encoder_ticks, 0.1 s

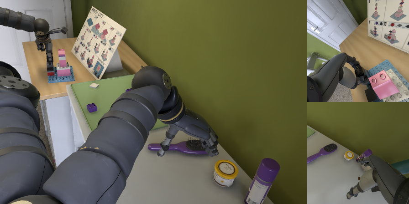R joints 66 110 -56 135 -108 73 -119, 370 -450 1051, 0 0 -100, 88 -48 0, 96, tips 15 -12 123, 21 106 124, 4 106 125, -13 107 122, -28 104 102. L joints 95 76 -115 96 50 -70 98, 505 550 875, 0 -1 -100, -42 -91 1, 25, tips 16 -26 124, 23 -67 125, 7 -66 125, -10 -43 56, -22 -42 51. Torso joints 678. Base. Camera -37 -701 1492, 62 56 -56, 71 -70 9
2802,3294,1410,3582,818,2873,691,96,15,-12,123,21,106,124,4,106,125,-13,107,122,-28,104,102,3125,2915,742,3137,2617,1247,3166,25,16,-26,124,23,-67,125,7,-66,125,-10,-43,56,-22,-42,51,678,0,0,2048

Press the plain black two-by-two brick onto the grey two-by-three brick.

2802,3294,1410,3583,818,2872,692,96,15,-12,123,21,106,124,4,106,125,-13,107,122,-28,104,102,3125,2915,742,3137,2616,1247,3167,10,20,-67,105,20,-45,117,5,-47,116,-10,-43,56,-22,-42,51,678,0,0,2048
